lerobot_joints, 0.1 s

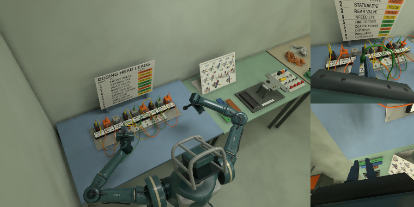R joints 127 41 -115 91 -83 105 -55, 491 -309 209, 6 -42 -91, 99 12 1, 20. L joints 85 74 -72 131 -135 57 49, 517 253 219, 90 -16 -40, -24 -96 -14, 13. Torso joints 309. Base. Camera -259 411 1451, 57 -27 -77, -35 -93 7
{"right_j1.pos": 127.0, "right_j2.pos": 40.9, "right_j3.pos": -115.1, "right_j4.pos": 91.1, "right_j5.pos": -83.4, "right_j6.pos": 105.0, "right_j7.pos": -55.2, "right_grip.pos": 18, "left_j1.pos": 85.0, "left_j2.pos": 74.3, "left_j3.pos": -71.9, "left_j4.pos": 130.7, "left_j5.pos": -135.1, "left_j6.pos": 57.1, "left_j7.pos": 49.4, "left_grip.pos": 12, "t1.pos": 309.5, "forward.pos": 0.0, "left.pos": 0.0, "turn_left.pos": 0.0}

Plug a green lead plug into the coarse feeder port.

{"right_j1.pos": 127.0, "right_j2.pos": 40.9, "right_j3.pos": -115.1, "right_j4.pos": 91.1, "right_j5.pos": -83.4, "right_j6.pos": 105.0, "right_j7.pos": -55.2, "right_grip.pos": 18, "left_j1.pos": 81.4, "left_j2.pos": 71.2, "left_j3.pos": -76.6, "left_j4.pos": 122.2, "left_j5.pos": -143.2, "left_j6.pos": 46.6, "left_j7.pos": 55.0, "left_grip.pos": 9, "t1.pos": 309.6, "forward.pos": 0.1, "left.pos": 0.0, "turn_left.pos": 0.0}
